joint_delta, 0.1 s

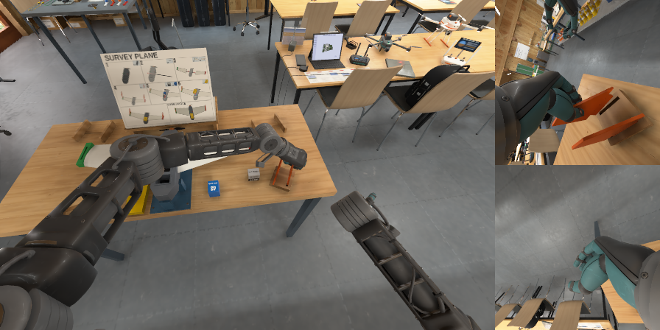R joints 55 29 -68 99 21 -91 -101, 633 -160 167, 91 -34 -21, -20 7 -98, 33, tips 15 23 124, 21 71 126, 4 71 126, -12 71 121. L joints 73 34 -86 74 88 -37 -53, 683 106 111, 43 7 -90, -18 98 0, 1, tips 15 -39 124, 23 -55 125, 7 -54 125, -10 -42 57. Torso joints 426. Base. Head 31 55. Camera 221 37 719, 49 30 -82, 52 -85 0

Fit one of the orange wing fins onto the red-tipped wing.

R500500500500500500500501t500500500i500500500m500500500r500500500 L549543498569475461588499t502479491i499510496m498512494r500499499 B500500500
